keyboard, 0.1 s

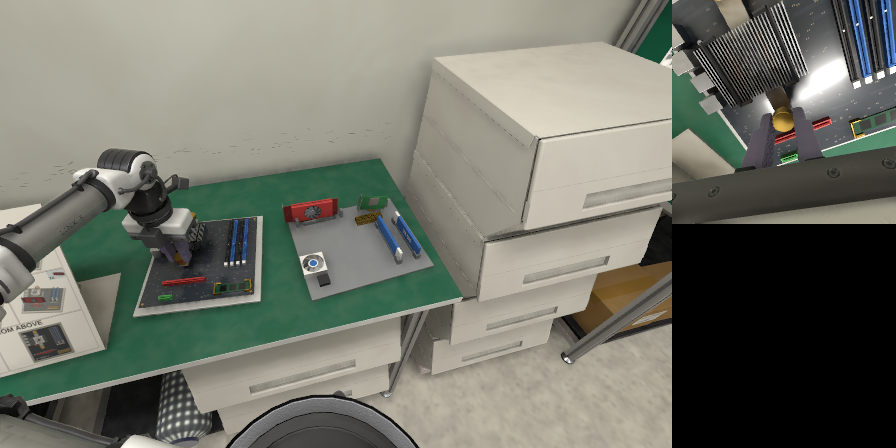R -335 532 414, 0 100 0, 100 0 -6, 21. Base. Camera 596, 0 72 69, 100 0 0

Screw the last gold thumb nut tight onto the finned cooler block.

> e12 x21
